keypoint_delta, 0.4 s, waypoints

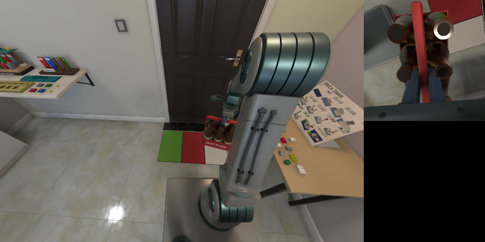R 243 548 459, 1 100 0, 29 0 96, 12. Base. Head 0 50. Camera 1519, 0 77 64, 100 0 0

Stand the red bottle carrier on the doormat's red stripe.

R500495499503500512496500489 B598499492 E501500
